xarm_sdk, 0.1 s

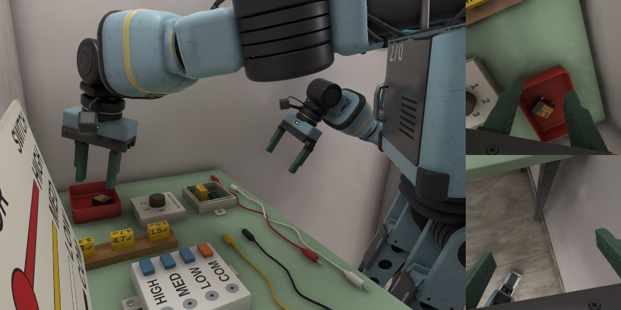R 311 -127 57, 45 12 -89, 60 -78 19, 110. L 629 249 98, 19 0 -98, 97 12 19, 46. Base. Camera 284 711 323, 19 -93 -31, -98 -21 5
right.set_servo_cartesian([310.6, -127.0, 56.8, 167.7, -24.9, 43.0])
right.set_gripper_position(850)
left.set_servo_cartesian([628.8, 248.9, 98.0, 169.1, 1.2, 97.0])
left.set_gripper_position(353)
base.move(0.0, 0.0, 0.0)

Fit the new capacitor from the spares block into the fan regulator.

right.set_servo_cartesian([310.7, -126.9, 57.0, 167.6, -24.9, 43.0])
left.set_servo_cartesian([610.0, 272.8, 97.0, 172.0, 1.4, 105.8])
base.move(-0.2, -0.1, 0.0)
